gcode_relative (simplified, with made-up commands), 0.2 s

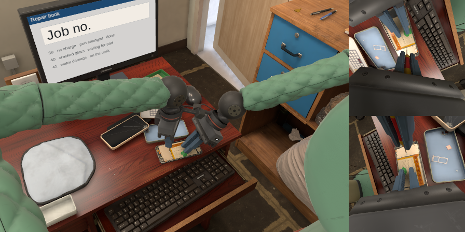R 607 -194 21, 15 66 -74, 97 -22 0, 13. L 628 -139 62, -1 0 -100, -68 73 0, 13. Base. Camera 95 211 824, 58 -40 -71, -53 -85 4

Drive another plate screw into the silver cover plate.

T1 G91 G1 X0.0 Y0.0 Z0.0 A0.0 B0.0 C0.0 S13.4
T2 G91 G1 X-0.1 Y-0.1 Z-0.7 A0.0 B0.0 C0.0 S0.0
